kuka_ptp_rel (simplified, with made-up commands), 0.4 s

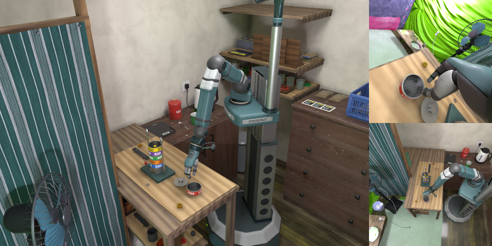R joints -43 47 112 -16 0, 448 385 110, 0 -1 -100, 73 69 -1, 9, tips 16 29 124, 15 65 126, 7 43 74. Torso joints 792. Base. Camera 659 1692 1116, -13 -88 -46, -98 17 -5

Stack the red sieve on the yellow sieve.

PTP_REL {A1 -1.20, A2 2.92, A3 -2.27, A4 -0.48, A5 -0.06}
GRIP(9.7)
